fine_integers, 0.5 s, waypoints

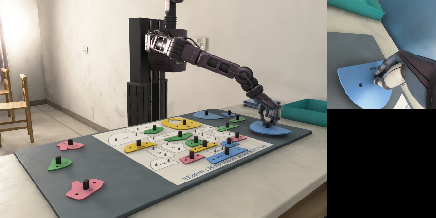R 662 -241 51, 0 0 -100, 97 25 0, 7, tips 13 27 105, 20 45 105, 6 49 106, -8 34 52, -18 33 47. Base. Camera 923 -1258 333, -57 79 -23, 81 59 0
66175,-24091,5057,19239,24835,56,688,1270,2748,10475,1993,4490,10542,574,4902,10578,-835,3444,5159,-1755,3308,4672,0,0,0

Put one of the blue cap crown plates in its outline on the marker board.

59848,-29776,7954,22034,22370,68,0,1270,3451,10275,1994,4292,10443,474,4404,10379,-846,3463,5146,-1755,3408,4571,1,-7,1
